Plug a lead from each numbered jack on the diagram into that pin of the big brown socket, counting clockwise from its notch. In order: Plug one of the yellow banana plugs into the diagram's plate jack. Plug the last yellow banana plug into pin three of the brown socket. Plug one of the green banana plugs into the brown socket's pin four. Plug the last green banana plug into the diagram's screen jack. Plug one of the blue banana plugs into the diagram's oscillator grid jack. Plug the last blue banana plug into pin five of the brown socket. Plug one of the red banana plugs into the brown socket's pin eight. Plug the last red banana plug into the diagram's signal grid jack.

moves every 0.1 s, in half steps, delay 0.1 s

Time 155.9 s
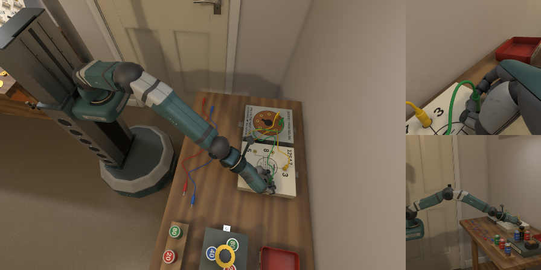C559 R555678310577562515518501402000t521537604i519554606m507544563e439612373

R490528503
R492528502
R495528503
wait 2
R499518503t500511494i502488493
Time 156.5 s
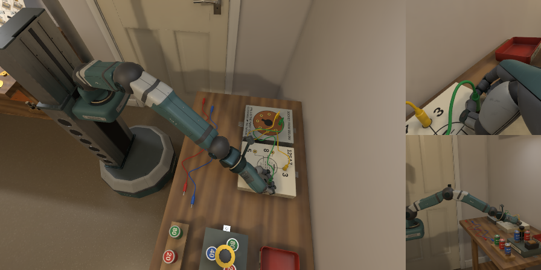C559 R555678310577562515519501402000t521537604i519554607m507544563e439612373

R504508503t499500500i500499500
R504506503t500498500i500502500
R501504502t500496500i499503499
R498502501t499491500i499510499m500499503
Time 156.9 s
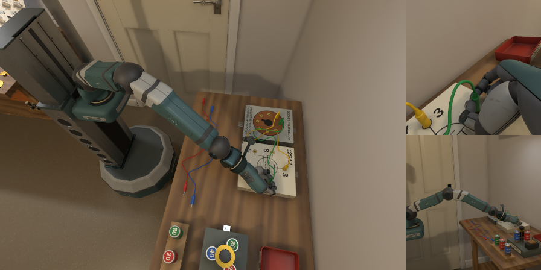C559 R555678309576563516518502402000t521536604i519555607m507544563e439612373

R496494500t497490501i498512500m500500506
R496490500t497494502m500499507
R496490500t498500502i499503501m500500506
Rt499502501i500499501m499500505
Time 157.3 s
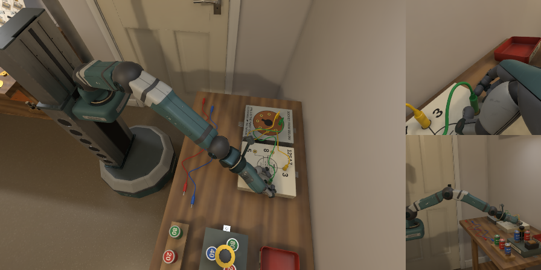C559 R554677309577562515518502402015t519526605i517567607m507544569e439611373

hold
Rm500500502
hold
Rt500504500i501495500m500500501
R501500502t500504500
